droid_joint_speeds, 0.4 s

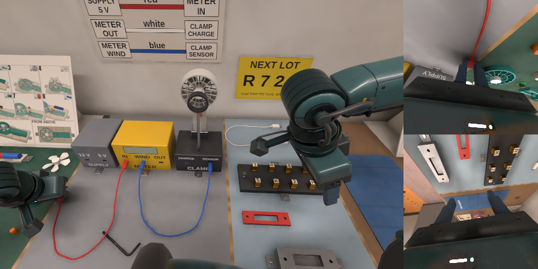R joints 127 56 -125 140 -82 98 -7, 283 -289 169, -6 -42 -91, 99 -12 0, 73. L joints 97 62 -125 115 -127 52 -108, 469 298 15, 43 2 -90, -6 100 0, 16. Torso joints 360. Base. Camera 110 -18 495, 73 -16 -67, -21 -98 0

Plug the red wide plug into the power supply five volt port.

[0.00, 0.01, 0.00, 0.01, 0.00, 0.00, 0.00, 0.34, 0.11, 0.05, 0.03, 0.06, 0.13, 0.05, -0.15, 1.00, 0.000, 0.000, 0.000, 0.000]
